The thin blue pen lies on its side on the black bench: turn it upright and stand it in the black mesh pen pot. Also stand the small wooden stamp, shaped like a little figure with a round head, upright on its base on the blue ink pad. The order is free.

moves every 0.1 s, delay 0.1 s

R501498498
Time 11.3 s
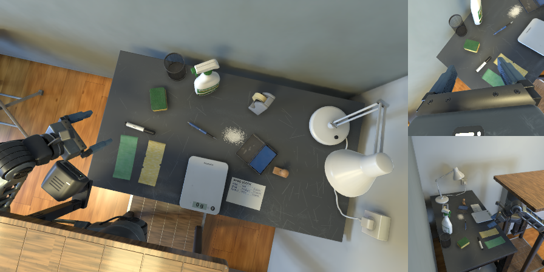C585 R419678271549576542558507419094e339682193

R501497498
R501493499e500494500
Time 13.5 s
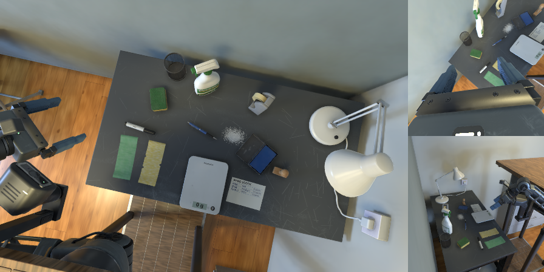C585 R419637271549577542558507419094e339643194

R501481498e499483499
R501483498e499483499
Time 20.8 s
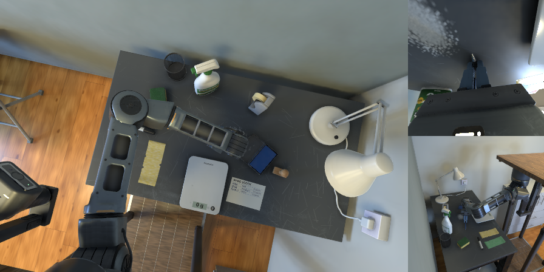C585 R504748273464591521449500414009e445664281

hold
Re493515496
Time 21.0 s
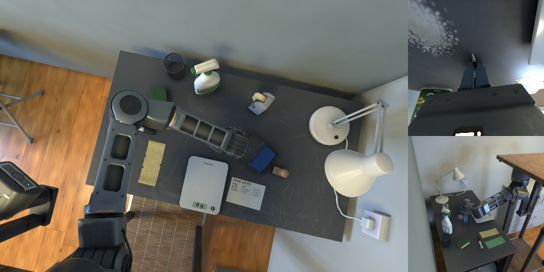C585 R504748273464591521449500414008e445664281

Re488527492
Re488531490
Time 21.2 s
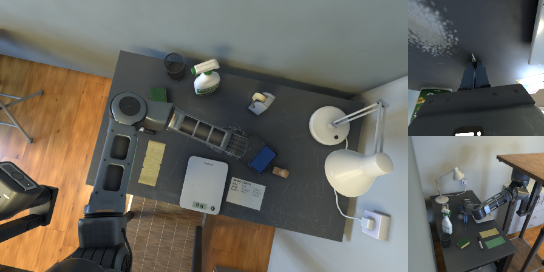C585 R504748273464591521449500414008e444667281

R500499498e490532488
Re491532486
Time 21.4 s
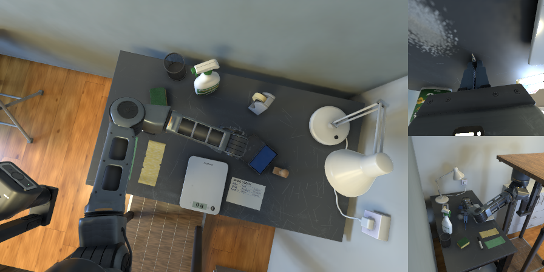C585 R504748273464591521449500414008e442673279

Re492531485
Re494528486
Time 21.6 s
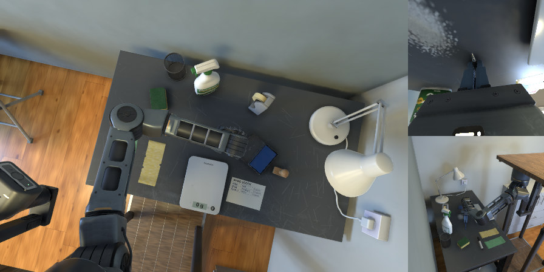C585 R504748273464591521449500414008e440680276

R500496499
R500492499501499499500
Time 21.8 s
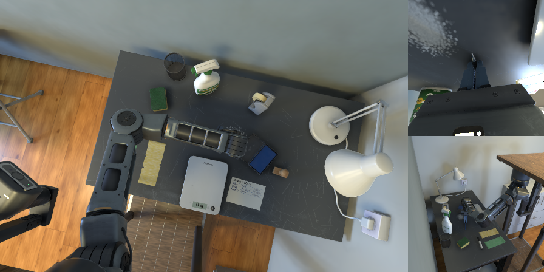C585 R504748273464591521449500414008e438686273

R499485500500498496500e490499500
R496478501500496492500e482500499
